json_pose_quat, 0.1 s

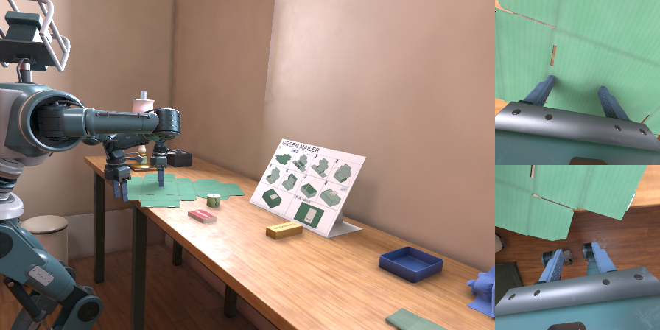R 309 -101 805, 14 0 -99, 0 -100 0, 54. L 578 64 795, 2 -1 -100, -46 -89 0, 83. Base. Camera -310 -1382 1226, 69 70 -19, 72 -69 8
{"right": {"position": [0.309, -0.101, 0.805], "rotation": [0.002, 0.998, 0.001, 0.069], "gripper": 0.054}, "left": {"position": [0.578, 0.064, 0.795], "rotation": [0.003, 0.972, -0.234, 0.012], "gripper": 0.083}, "base": [0.000, 0.000, 0.000]}

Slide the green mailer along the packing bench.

{"right": {"position": [0.310, -0.101, 0.805], "rotation": [0.003, 0.998, 0.001, 0.069]}, "left": {"position": [0.557, 0.073, 0.782], "rotation": [-0.004, 0.982, -0.187, 0.002], "gripper": 0.084}}
